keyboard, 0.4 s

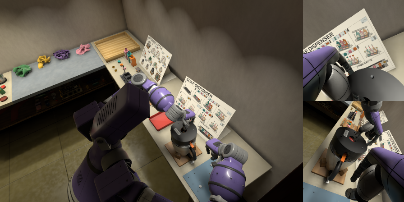R 199 890 419, 0 100 0, -32 0 95, 8, tips 15 31 124, 15 63 125, 7 43 74, -10 40 66. L 121 921 629, 0 100 -1, -72 -1 -69, 34, tips 15 -12 125, 15 -79 125, 7 -45 63, -10 -43 55. Base. Camera 1151, -8 74 67, 99 11 0

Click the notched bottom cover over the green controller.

R> x1 L> f15 x15
